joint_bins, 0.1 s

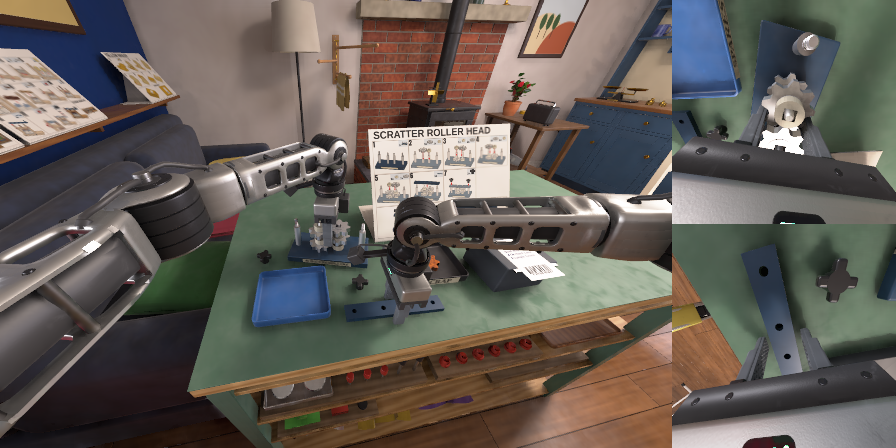R joints 89 38 -101 112 -95 80 -22, 392 -124 12, 0 0 -100, 100 10 0, 46. L joints 87 -1 -87 43 -94 90 126, 565 7 59, 0 0 -100, 99 -15 0, 44. Torso joints 346. Base. Head -1 36. Camera 128 -2 414, 80 -1 -59, -2 -100 0

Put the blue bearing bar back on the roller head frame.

128 128 128 128 128 128 128 106 126 128 127 128 127 126 128 73 128 128 128 128 128 128
